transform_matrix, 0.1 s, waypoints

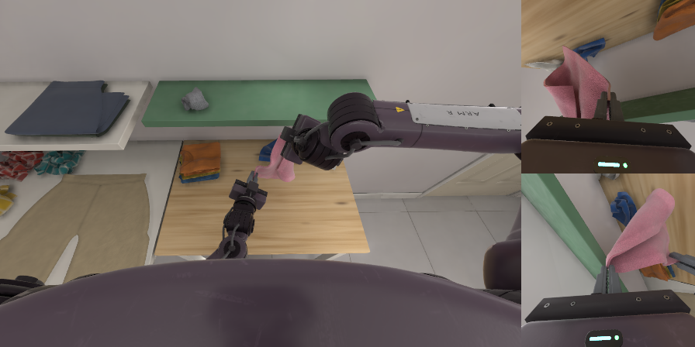R 516 -82 387, 77 16 -61, -62 39 -68, 2. L 478 24 216, 94 -15 -31, 26 90 34, 4. Base. Head 0 58. Camera 123 -1 801, 53 0 -85, 0 -100 0
right matrix: -0.128 -0.621 0.774 0.516 -0.905 0.391 0.164 -0.082 -0.405 -0.679 -0.612 0.387; gripper: 0.002
left matrix: -0.232 0.260 0.937 0.478 0.402 0.903 -0.151 0.024 -0.886 0.342 -0.314 0.216; gripper: 0.004
base: 0.000 0.000 0.000
head: -0.001 1.013

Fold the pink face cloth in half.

right matrix: -0.025 -0.652 0.758 0.499 -0.936 0.281 0.212 -0.090 -0.351 -0.704 -0.617 0.371; gripper: 0.001
left matrix: -0.203 0.430 0.880 0.471 0.615 0.755 -0.227 0.051 -0.762 0.495 -0.418 0.233; gripper: 0.006
head: -0.005 1.013
